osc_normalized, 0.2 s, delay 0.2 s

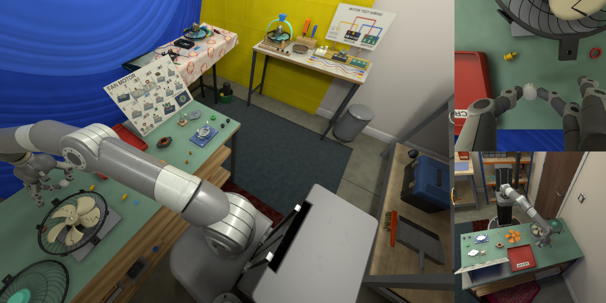R 762 288 82, 2 0 -100, 0 100 0, 26, tips 0 -26 175, 30 99 175, 0 23 178, -30 95 176. Base. Camera -14 101 777, 37 -46 -81, -78 -63 0

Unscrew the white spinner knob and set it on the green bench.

[0.000, -0.008, -0.101, -0.003, 0.000, -0.053, 0.86, 0.000, 0.000, 0.000, 0.000, 0.000, 0.000, 0.000, 0.000, 0.000, 0.000, 0.000, 0.000, 0.000, 0.000, 0.000]
